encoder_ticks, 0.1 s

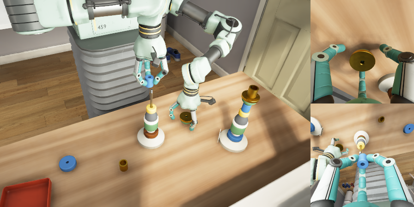R joints 108 14 -92 93 -109 111 -1, 472 -6 295, 1 0 -100, -71 -70 -1, 22, tips 0 -18 147, 17 10 147, -17 10 146. L joints 73 38 -94 105 -136 95 33, 461 174 19, 0 0 -100, 99 -13 0, 93, tips 0 55 146, 47 -27 147, -47 -27 147. Torso joints 365. Camera 991 -264 724, -65 35 -68, 46 89 2
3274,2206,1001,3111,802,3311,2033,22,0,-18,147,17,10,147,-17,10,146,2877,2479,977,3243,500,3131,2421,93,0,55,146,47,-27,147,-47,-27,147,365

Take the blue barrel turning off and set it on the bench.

3296,2301,1002,3179,811,3332,2059,7,0,-7,143,8,4,142,-7,4,141,2902,2483,982,3260,512,3154,2419,95,0,55,146,48,-28,147,-48,-28,147,365
